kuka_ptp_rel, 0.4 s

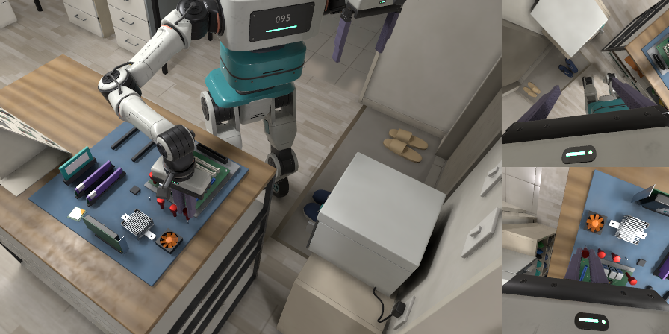R joints 70 56 -56 80 -104 104 64, 513 -413 75, 0 1 -100, -72 -70 -1, 18. L joints 129 36 -86 103 128 -107 74, 346 136 327, 0 0 -100, 0 -100 0, 128. Torso joints 356. Base. Camera 1029 -497 903, -56 28 -78, 38 92 6

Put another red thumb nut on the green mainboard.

R: PTP_REL {A1 1.33, A2 1.76, A3 -0.70, A4 7.28, A5 3.04, A6 1.81, A7 -30.42}
R: GRIP(0.0)
